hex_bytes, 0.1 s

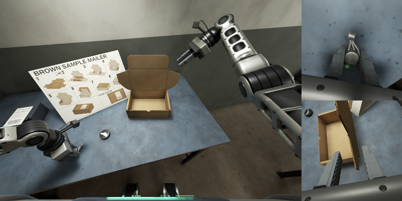R 152 254 482, -71 71 -5, -1 6 100, 36. L -348 500 131, 2 100 2, 69 0 -73, 23. Base. Head 0 49. Camera 517, 0 75 66, 100 0 0

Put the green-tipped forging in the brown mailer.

800800800800800800AC780F80070C800800800FFF800800800800800
